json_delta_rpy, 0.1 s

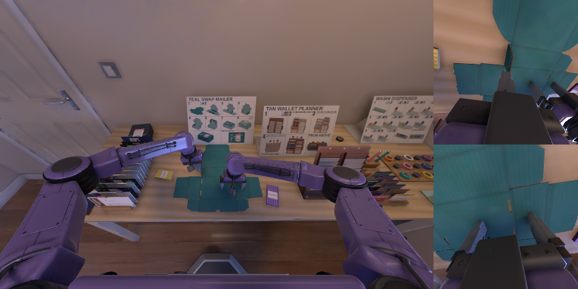R 471 -79 15, 0 0 -100, 0 -100 0, 94. L 536 95 78, 0 -19 -98, 0 -98 19, 0. Base. Head 0 48. Camera 125 0 713, 67 0 -74, 0 -100 0

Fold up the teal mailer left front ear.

{"left": {"position": {"x": -19.2, "y": 13.7, "z": -2.1}, "rotation": {"roll": 2.1, "pitch": 0.0, "yaw": 0.0}}}
